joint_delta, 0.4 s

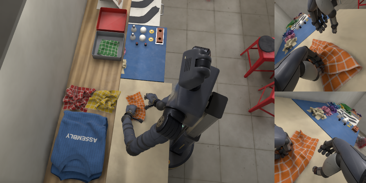R joints -16 7 -49 89 -52 -74 113, 288 -68 63, 18 8 -98, 70 -71 7, 46, tips 14 16 125, 21 77 126, 4 77 125, -13 77 121, -28 79 109. L joints 24 26 -78 67 96 -22 -73, 352 38 15, -3 -13 -99, -21 97 -13, 0, tips 16 -44 121, 20 -58 124, 4 -58 124, -12 -56 122, -28 -58 110. Torso joints 931. Base. Camera 97 559 1784, 16 -36 -92, -90 -44 1

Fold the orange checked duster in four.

R500500500500500500500499t500500500i500500500m500500500r500500500l500500500 L502503497506494502510500t501490496i500508497m500504499r500501500l500501500 B500500500
